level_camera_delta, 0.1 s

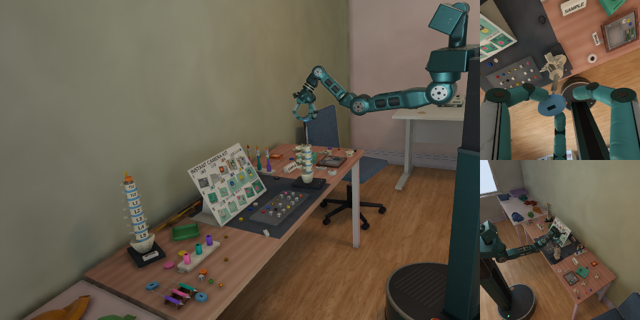R 297 476 1851, 0 100 -1, 100 0 2, 42, tips 0 -28 136, 27 16 139, -24 14 137. Base. Camera 841, -4 33 94, 99 12 0

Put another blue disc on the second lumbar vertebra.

R500505501500500500485t500507497i500500500m509495495 B500500500
